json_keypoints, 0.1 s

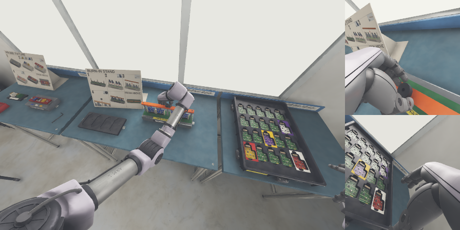R 593 -448 250, 30 -21 -93, 95 12 28, 96, tips 15 -12 123, 26 105 124, 5 106 125, -16 106 122, -40 102 103. L 643 347 164, 1 -2 -100, -24 -97 1, 31, tips 15 -24 124, 23 -70 126, 5 -70 125, -11 -40 66, -27 -38 59. Base. Camera 222 39 744, 51 32 -80, 53 -85 0
{"right": {"points": [557.0, -423.4, 361.7, 538.2, -455.2, 233.7, 648.6, -441.6, 266.6], "thumb": [15.0, -12.1, 123.1], "index": [25.9, 105.4, 124.4], "middle": [5.0, 106.3, 125.3], "ring": [-16.1, 106.2, 121.7], "little": [-39.7, 102.0, 103.2]}, "left": {"points": [641.9, 349.1, 284.1, 636.6, 322.5, 164.5, 648.6, 371.9, 163.7], "thumb": [14.6, -24.0, 124.3], "index": [22.5, -69.9, 125.9], "middle": [5.0, -69.7, 125.4], "ring": [-11.3, -39.9, 65.7], "little": [-27.1, -38.0, 59.0]}, "base": [0.0, 0.0, 0.000]}

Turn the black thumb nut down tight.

{"right": {"points": [557.0, -423.4, 361.7, 538.2, -455.0, 233.6, 648.6, -441.4, 266.5], "thumb": [15.0, -12.0, 123.1]}, "left": {"points": [643.1, 348.1, 285.1, 647.5, 322.3, 165.2, 637.4, 372.5, 165.0], "index": [22.3, -69.8, 125.8], "middle": [5.0, -69.8, 125.3], "ring": [-11.5, -40.0, 65.4], "little": [-27.4, -37.9, 59.1]}, "base": [0.0, -0.3, 0.000]}
